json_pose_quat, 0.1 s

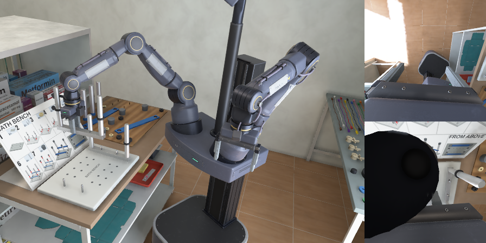R 561 -323 937, -1 0 -100, -82 -57 1, 24. L 299 347 1065, 0 0 -100, 43 -90 0, 110. Base. Camera 966 808 1618, -60 -65 -47, -76 64 8
{"right": {"position": [0.561, -0.323, 0.937], "rotation": [0.002, 0.885, -0.466, -0.003], "gripper": 0.024}, "left": {"position": [0.299, 0.347, 1.065], "rotation": [0.001, -0.976, -0.220, -0.001], "gripper": 0.110}, "base": [0.000, 0.000, 0.000]}

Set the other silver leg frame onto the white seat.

{"right": {"position": [0.590, -0.289, 0.905], "rotation": [-0.002, 0.881, -0.474, -0.002], "gripper": 0.000}}
